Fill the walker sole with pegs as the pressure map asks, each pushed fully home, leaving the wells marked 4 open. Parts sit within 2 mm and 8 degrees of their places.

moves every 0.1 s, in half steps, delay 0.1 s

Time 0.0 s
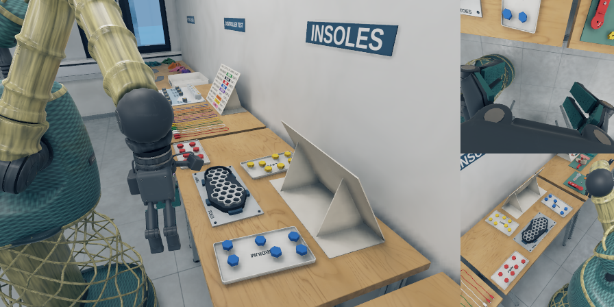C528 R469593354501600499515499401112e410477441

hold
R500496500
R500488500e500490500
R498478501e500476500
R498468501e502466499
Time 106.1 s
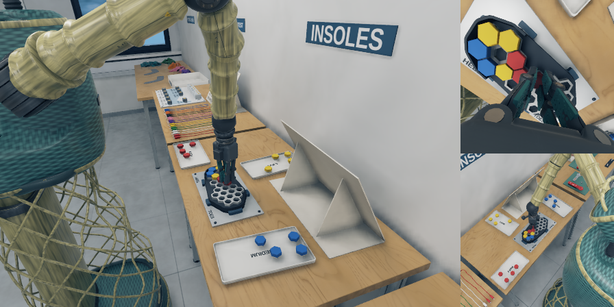C528 R495641473500600500575500434013e493486403

hold
R500500500
R501492502498502501500
R509478511500512500500e496492493
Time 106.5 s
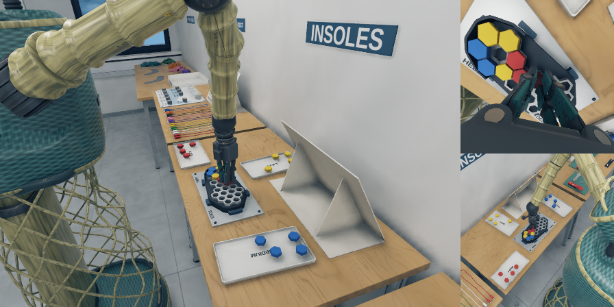C528 R495641473500600500575500433013e493486403

R522468522500524500535e495488496
R537472538500532500500e500494514
R552484552500536500500e506504530
R558494558500536500500e511514538
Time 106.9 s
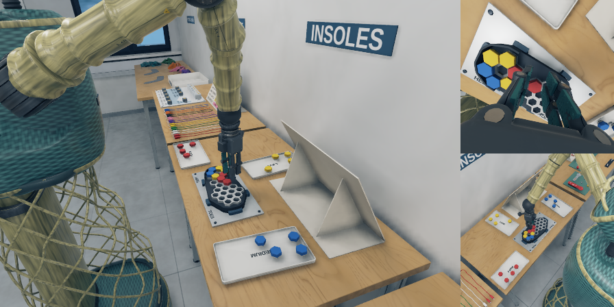C528 R502636479500600500560500420041e492484403

R560498558500536500500e512518540
R560500554499536498500e513522542
R562500553501536497500
R565500548502536499500
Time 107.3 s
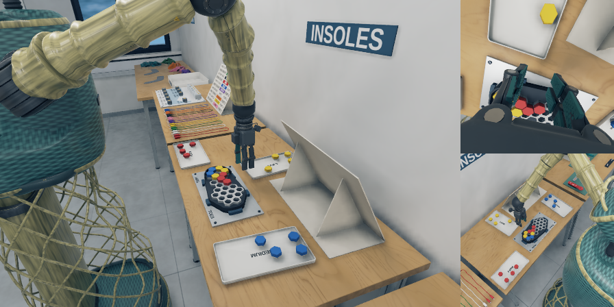C528 R515635491500600499536500407048e495488412

R569500545500534500500
R572502539499524498500e512530528
R572506532501512497500
R562518524502504499500
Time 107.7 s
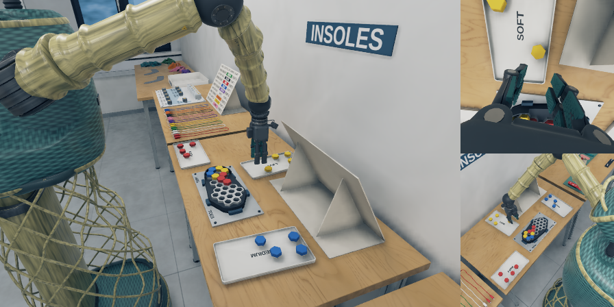C528 R531636501499600499515500401048e498494420

R545530518
R527536511
R511534505
R503526501e504520507
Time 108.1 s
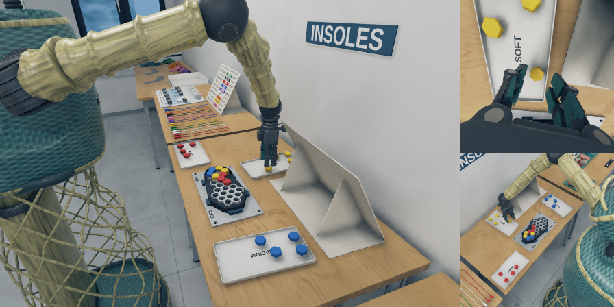C528 R539642504499600500514500401048e500503425

R500516500e503512501
Re502506499
R498500501
hold
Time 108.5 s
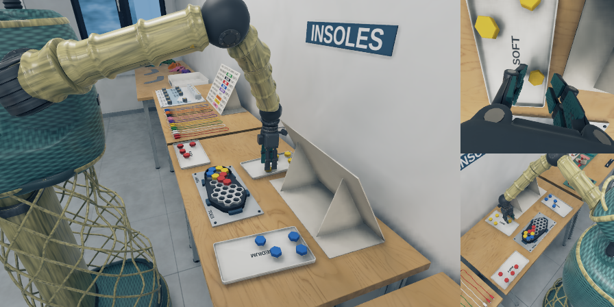C528 R540645504500600500514500401048e501506425

hold
hold
hold
R499506503500500500492
R499514503
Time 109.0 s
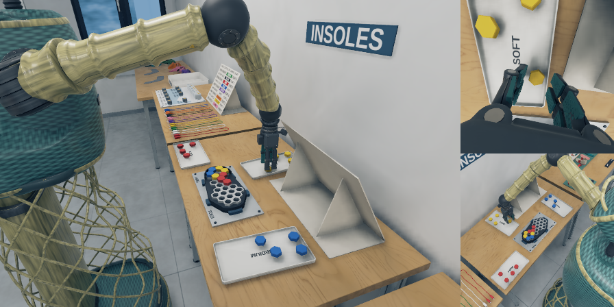C528 R540645504500600500514500401048e501506425

R499516503
R500512500
R500508500
R500504500
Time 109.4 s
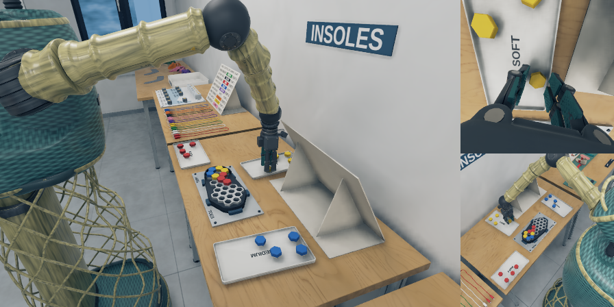C528 R540648505500600500514500401040e501507427

hold
R500500500500500500478
hold
hold
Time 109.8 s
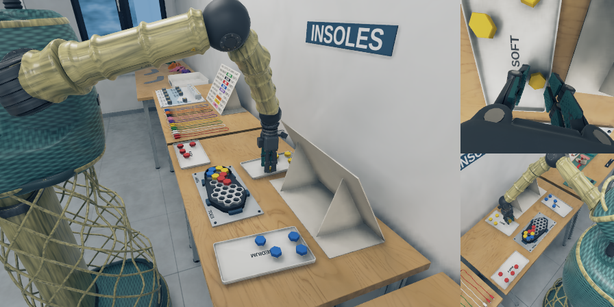C528 R540649505500600500514500401036e501508427

hold
hold
hold
R498490501
R498476501
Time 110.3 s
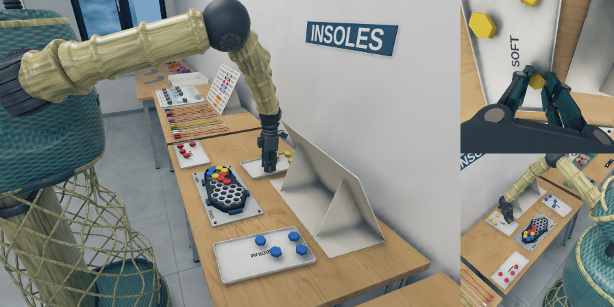C528 R540649505500600500514500401028e501508427

R497456499e494472487
R491438497e490460478
R472434487e486446471
R452442474500498500500e482440466
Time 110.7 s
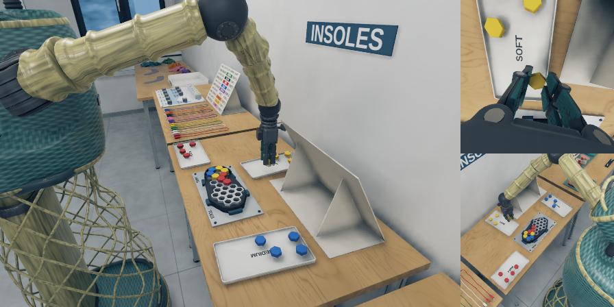C528 R538638504500600500514500401028e500502424

R435466460500488500500e482450459
R427490448498476501500e486466454
R429500437498468501500e488476446
R434500433499466503500
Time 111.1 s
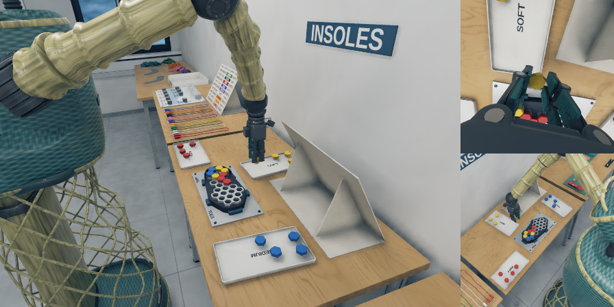C528 R524632494501600500527500404028e496490415

R438500428499466503500
R438500428499464503500e485484438
R442502431498464501500e484488441
R446506437498464501500e486492447
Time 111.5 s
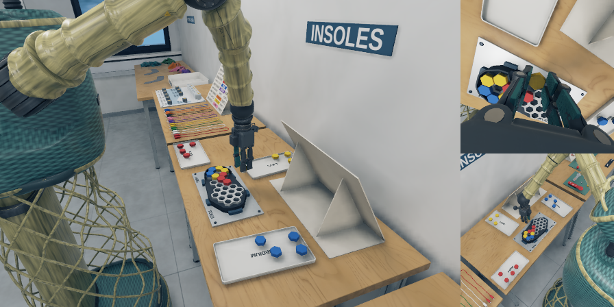C528 R510632478500600500552500414028e493485402

R457510450498464501500
R468512463500466500500
R483514478500478500500
R493514493498488501500
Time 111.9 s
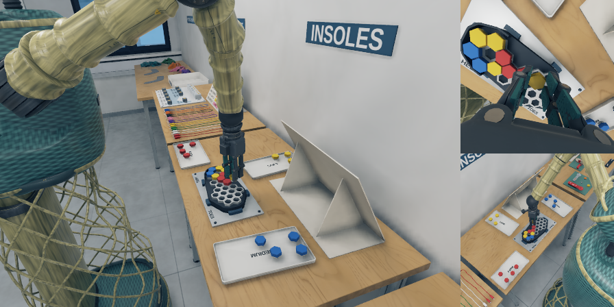C528 R502635468500600501572500431028e490484393

hold
R500502500
hold
hold
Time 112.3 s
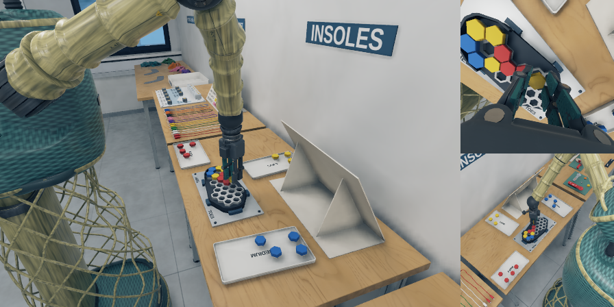C528 R501636468500600500574500433028e491485393

hold
hold
R499508503
R499516503500498500500
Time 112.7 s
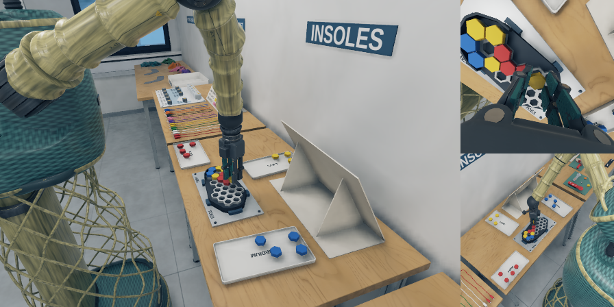C528 R501636468500600500574500433028e491485393

R498520501
R498516501e506514498
R500512500e505512497
R500508500
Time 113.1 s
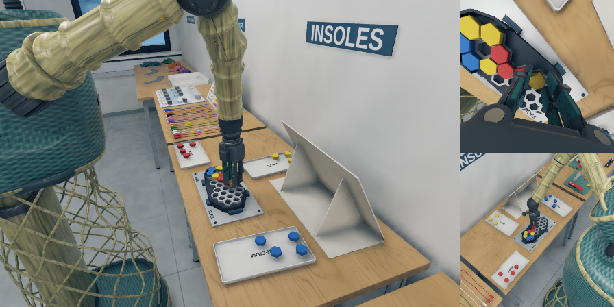C528 R501640468500600500575500433028e492488394

R498506501
R498502501500500500510
R498500501500500500508
hold
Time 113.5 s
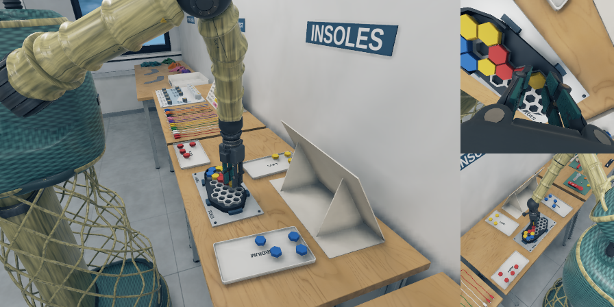C528 R501641468500600500575500433036e493489395

R500500500
hold
R500494500
R500488500500500500476
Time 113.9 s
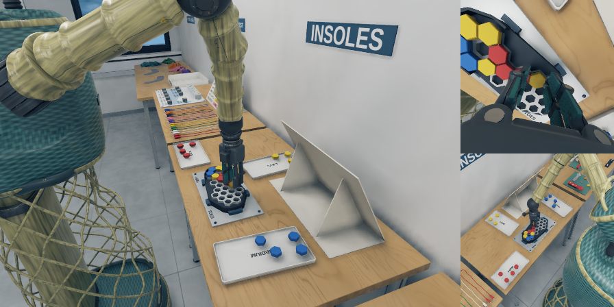C528 R501641468500600500575500433037e493489395

hold
R498496501
hold
hold
R500506500
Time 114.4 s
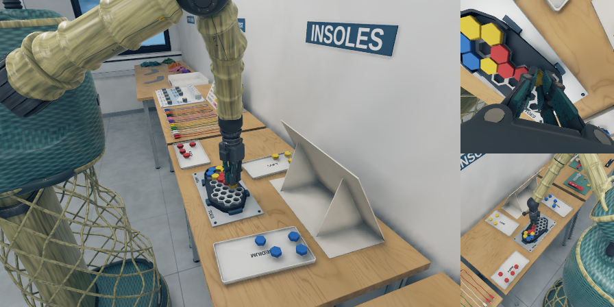C528 R501640468500600500575500433013e492488394

R500512500
R498512501
R498510501
hold
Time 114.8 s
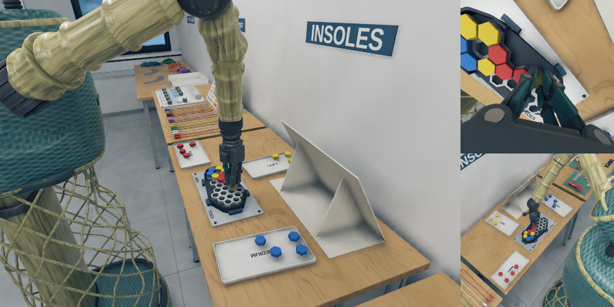C528 R501641468500600500575500434013e493489395

hold
R498494501
R496482508
R483472533500498500500e497486514
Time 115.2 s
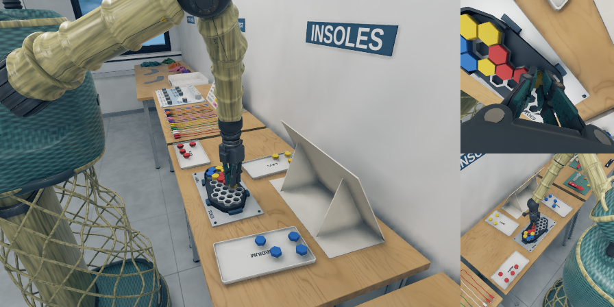C528 R501641468500600500575500433013e492488395

R471470560500496500535e501482538
R461480582500494500500e507488568
R456490592500492500500e509494585
R453496596500492500500e509500590
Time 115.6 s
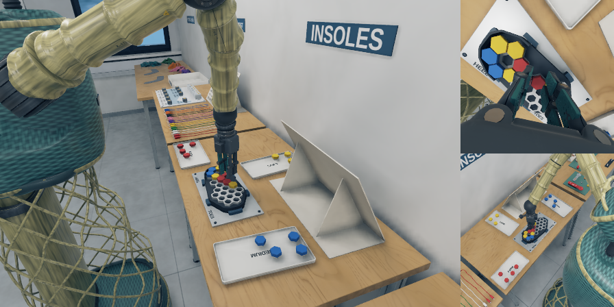C528 R495636479500600500577500436039e493485404

R453498596500492500500e508504591
R452500594500492500500e505506590
R453500596500492500500e501508591
R452500597503492501500e497510589
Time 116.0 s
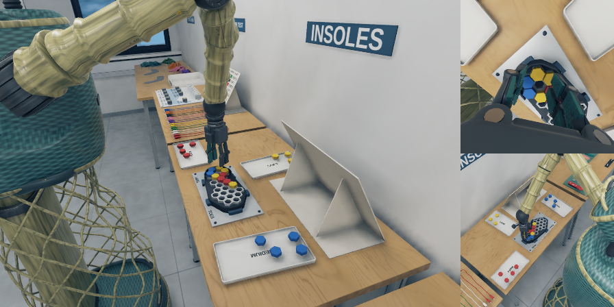C528 R485635500500600499580499441048e494485425

R452498597503492501500e494510585
R453498596500492500500e493514584
R452500594500492500500e491516583
R452500594502492499500e486514584
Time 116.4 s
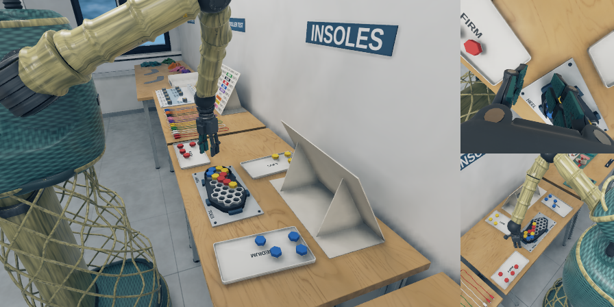C528 R474635522500600499584500446048e493488445

R453498596503492501500e482514582
R453500596501492502500e481518580
R452502594500490500500e480522578
R452502594502490499500e477524578
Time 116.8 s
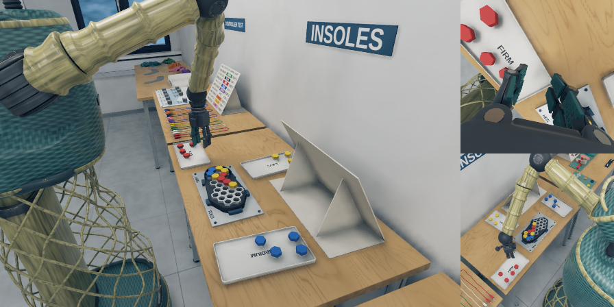C528 R464635543500600499587500451048e489491463

R452504594502492499500e475526577
R455510590500492500500e475532574
R459520583500492500500e475536570
R468532564503494501500e480538557
